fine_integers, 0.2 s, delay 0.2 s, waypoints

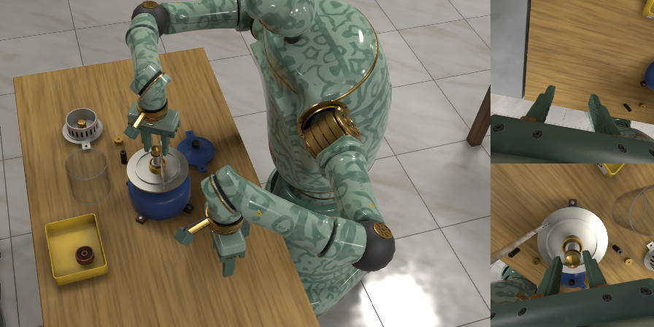R 487 53 190, -1 0 -100, 86 -51 0, 34. L 427 442 270, 0 -1 -100, 2 -100 1, 55. Base. Camera 636 1119 1361, -22 -62 -75, -96 28 5
48656,5302,18993,27288,15561,-144,3386,42739,44235,26986,31309,387,-3,5530,0,0,0

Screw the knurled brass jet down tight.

48668,5286,19002,20284,23985,-96,3386,42744,44163,27023,31322,341,-2,5530,6,-31,1
